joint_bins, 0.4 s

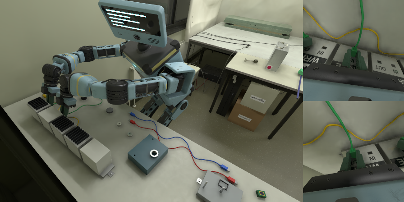R joints 117 22 -83 67 -103 72 -158, 706 -123 60, 33 18 -93, -39 92 4, 16. L joints 129 5 -104 70 -101 75 -89, 650 10 62, 37 8 -93, -38 92 -8, 16. Torso joints 333. Base. Camera 614 816 729, -45 -64 -62, -85 52 7

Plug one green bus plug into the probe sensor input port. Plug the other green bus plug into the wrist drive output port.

128 128 128 128 128 129 128 62 128 129 129 129 129 128 127 63 128 128 128 128
